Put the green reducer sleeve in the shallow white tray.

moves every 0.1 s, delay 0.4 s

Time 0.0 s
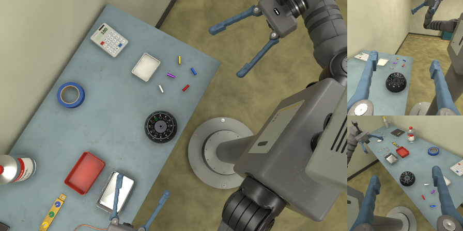C581 R530650314425550457453505588124e605678394 L477677229534510594593509465124e519712135

hold
L499501503
L498503508500500499500
L496507518499500497500
L493511529498499495500
L491516542496499492500
L489521553495498490500
L489526560494498489500
L490529564492497488492
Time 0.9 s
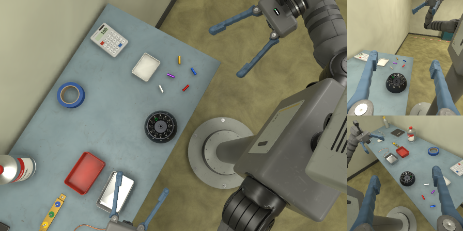C581 R530650314425550457453505588124e605677394 L476678232534510594593508465124e518712135

L493532565490496488500e461476509
L496535566488495488474
L500537562485494488500
L502536555484493489500
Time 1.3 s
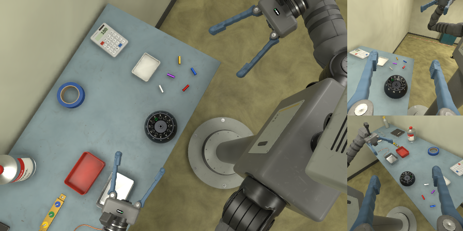C581 R530650314425550457453505588124e605677394 L473684247534511593594497466124e509709137

L505535548482492491481e462467517
L507535541480491492500e466475520
L509534536479490493485
L510532531478490495500
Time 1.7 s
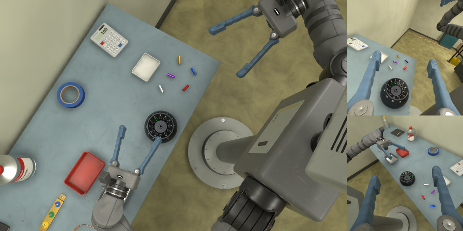C581 R530650314425550457453505588124e605677394 L471695269533518593593480470100e495700141

L511530526477490496490
L511527521477490498500
L511526517476489499495
L511523513477489500500
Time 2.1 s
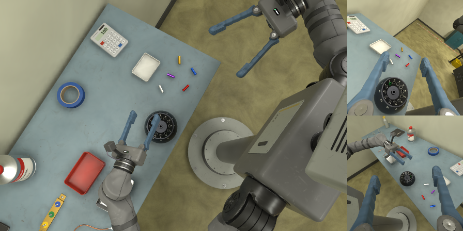C581 R530650314425550457453505588124e605677394 L474706284529534589592465484069e483692147

L510522511477488501500
L510520508477488502500
L510519505477488502500
L510518503477488503500
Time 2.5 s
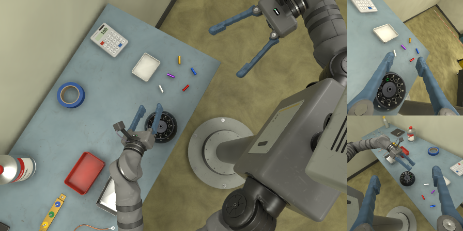C581 R530650314425550457453505588124e605677394 L478716292522555580591460503054e475693157

L510517501477488504500
L510516500477489505500
L510515498477489505500
L510514497477489505500
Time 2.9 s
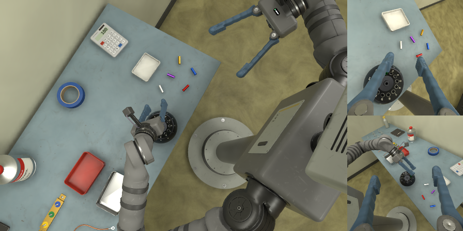C581 R530650314425550457453505588124e605677394 L481723295512575566590464525054e468696171

L509513495478489506500
L509513494478489507500
L509512494478489507500e490471557
L509511493478489507500e491462557
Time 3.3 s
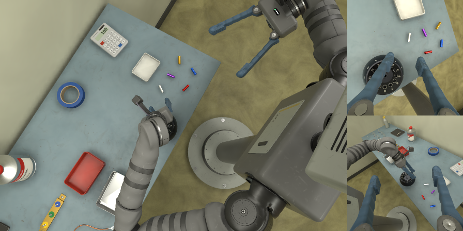C581 R530650314425550457453505588124e605677394 L485729295501589545587477544054e461695188

L509510492478490508500e494455557
L508510491478490508500e499454557
L507509491478490509500e504460556
L507508491479490509500e508465555
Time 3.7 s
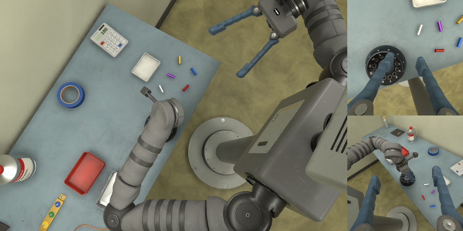C581 R530650314425550457453505588124e605677394 L488733293490597522581495558054e457688207

L506507491480491509500e511471551
L505506492483492508500e512477543
L504504493487494506500e510482533
hold
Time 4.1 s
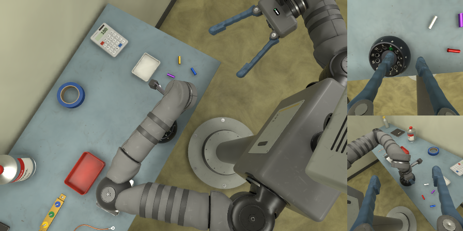C581 R530650314425550457453505588124e605677394 L491737291480598496573518566054e456674225

hold
hold
hold
L501500500496500504500
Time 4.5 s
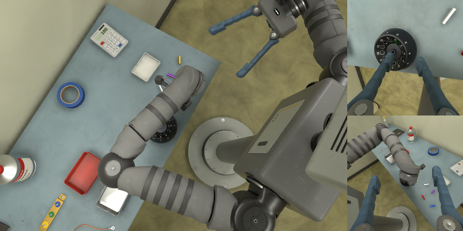C581 R530650314425550457453505588124e605677394 L493739288473593474564538567054e459666240

L501502499492500507496e511488526
L501510499491500508500
L500519498493500507500
L499526497496500504500
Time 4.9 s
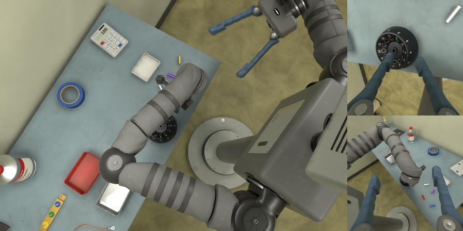C581 R530650314425550457453505588124e605678394 L493739287472591471563541566054e460665242

L499528498e504513508
L499524499e502509505
L500519499e502505504
L500511500
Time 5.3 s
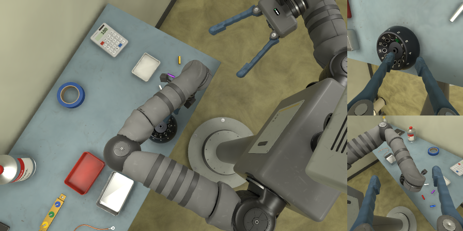C581 R530650314425550457453505588124e605677394 L493743287465586463559551562050e463663250

L500506500
hold
L500501500500500500487
L500500500
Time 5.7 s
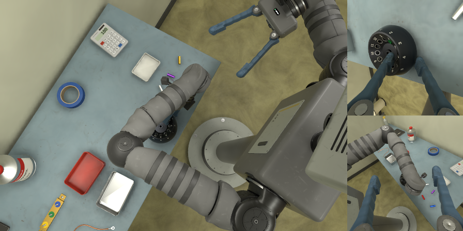C581 R530650314425550457453505588124e605677394 L493750286464585462558553562050e465666252

hold
hold
hold
hold
L501501498
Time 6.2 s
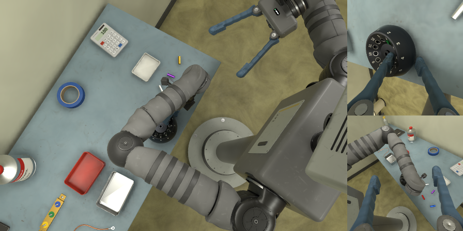C581 R530650314425550457453505588124e605678394 L493751286464585462558553562050e465666253

L505501497500504500500
L510501496500509500491
L517501494500514500500
L521501493500518500500
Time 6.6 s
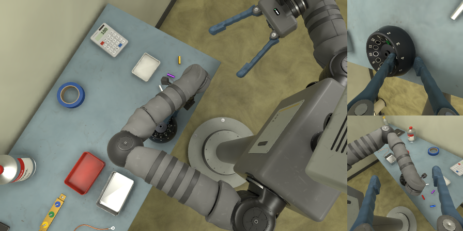C581 R530650314425550457453505588124e605678394 L493751287464585462559552562042e465666252

L523501492499521500500
L524501491499522500500
L524501491499522500500
L523501491499522500500
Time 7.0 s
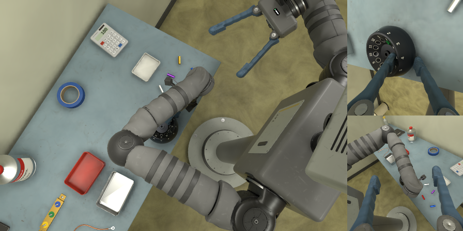C581 R530650314425550457453505588124e605678394 L495751286461585465563552557042e465665253

L522501491499522500500
L522501490499522500500
L521502490499521500500
L519502491499520500504e514488518
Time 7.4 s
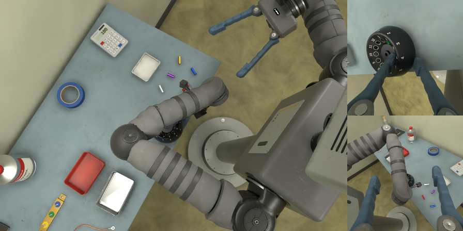C581 R530650314425550457453505588124e605678394 L502751284453585476575553540041e468663257

L515502492499516500500e512488515
L511502494500512500510
L507502496500507500509
hold
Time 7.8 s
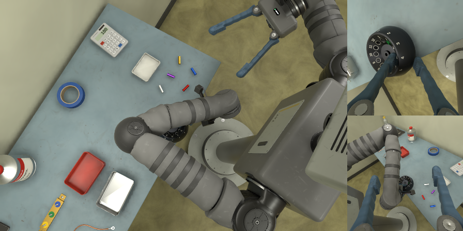C581 R530650314425550457453505588124e605678394 L509751281449585488583553520041e471661262

hold
hold
hold
hold
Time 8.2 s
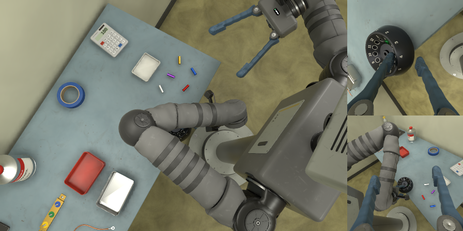C581 R530650314425550457453505588124e605678394 L513751279447585496585553506051e474658266

hold
L498500500500497500505
L494501501500495501507
L493504501499494507500
L494506501498495513506
L496506501498497516500
L496504501498499515500
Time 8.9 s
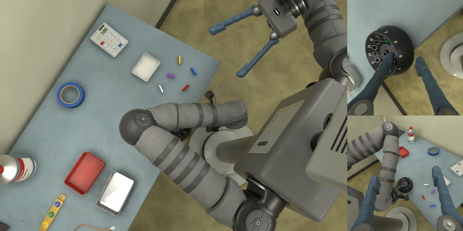C581 R530650314425550457453505588124e605678394 L513751279447585496585553507050e474658266

L497502500499500511500
hold
hold
L500499500500500500460
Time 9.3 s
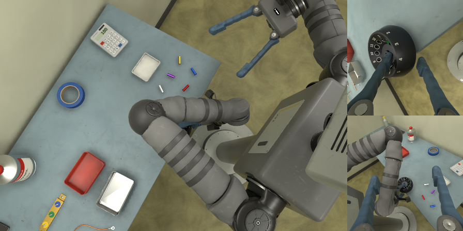C581 R530650314425550457453505588124e605677394 L511753279437577492577564510057e480659273

L500500500500500500460
L500500500500500500490
L500500500500500500490
L500500500500500500490
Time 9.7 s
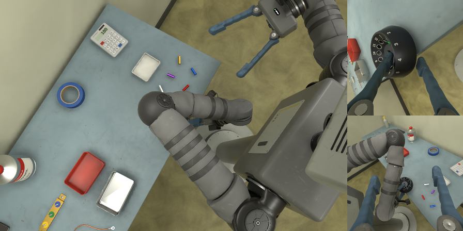C581 R530650314425550457453505588124e605677394 L510753279431572491572569509051e486660279

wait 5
L500496500501500496500
L500491501501500492500
L498484501502500486500
L497479503503499482500
